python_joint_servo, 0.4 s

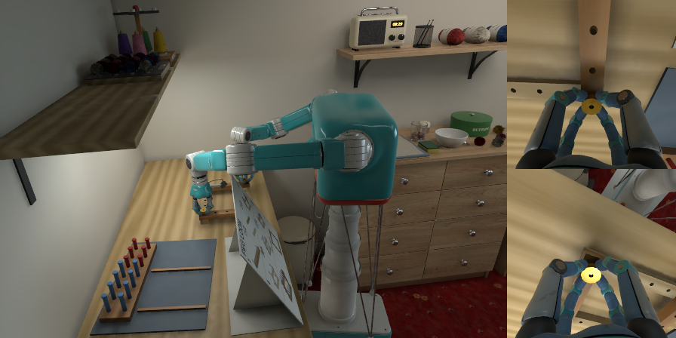R joints 50 35 -48 104 -118 104 165, 426 -161 53, -1 1 -100, 18 98 0, 21, tips 0 -17 123, 16 0 122, 0 17 123, -18 0 123. L joints 89 24 -96 60 -78 69 -161, 557 97 52, 1 0 -100, -85 52 -1, 19, tips 0 17 122, 16 0 123, 0 -16 122, -16 0 122. Torso joints 439. Base. Camera 212 1232 792, 11 -89 -44, -99 -10 -5
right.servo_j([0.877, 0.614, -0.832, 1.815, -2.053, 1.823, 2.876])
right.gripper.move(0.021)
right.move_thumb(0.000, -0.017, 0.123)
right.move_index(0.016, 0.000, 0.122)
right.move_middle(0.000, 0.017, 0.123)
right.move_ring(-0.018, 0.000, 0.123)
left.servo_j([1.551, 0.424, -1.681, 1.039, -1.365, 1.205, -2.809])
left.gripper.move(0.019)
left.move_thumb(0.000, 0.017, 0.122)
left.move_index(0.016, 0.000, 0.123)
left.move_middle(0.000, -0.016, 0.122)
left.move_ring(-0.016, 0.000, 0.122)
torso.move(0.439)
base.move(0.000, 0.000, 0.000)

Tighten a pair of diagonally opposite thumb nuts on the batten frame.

right.servo_j([0.830, 0.572, -0.764, 1.806, -2.101, 1.876, 3.011])
right.gripper.move(0.006)
right.move_thumb(0.000, 0.002, 0.112)
right.move_index(-0.009, 0.000, 0.106)
right.move_middle(0.000, -0.009, 0.106)
right.move_ring(0.010, 0.000, 0.106)
left.servo_j([1.548, 0.421, -1.681, 1.037, -1.366, 1.202, -2.812])
left.gripper.move(0.005)
left.move_thumb(0.000, -0.007, 0.106)
left.move_index(-0.019, 0.000, 0.096)
left.move_middle(0.000, 0.017, 0.097)
left.move_ring(0.019, 0.000, 0.096)
torso.move(0.441)
